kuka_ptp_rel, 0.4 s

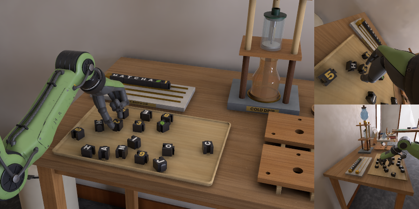R joints 5 8 115 -81 -14, 500 -222 37, 5 -27 -96, 98 19 0, 23, tips 15 20 124, 15 74 125, 7 43 74, -10 40 66. Torso joints 682. Base. Camera -245 -778 596, 76 44 -49, 50 -87 0

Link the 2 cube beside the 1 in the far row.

PTP_REL {A1 -0.68, A2 -0.08, A3 -1.46, A4 2.14, A5 0.03}
GRIP(15.8)
SET_thumb({thumb_x -0.1, thumb_y 5.2, thumb_z 0.0})
SET_index({index_x 0.0, index_y -4.1, index_z 0.0})
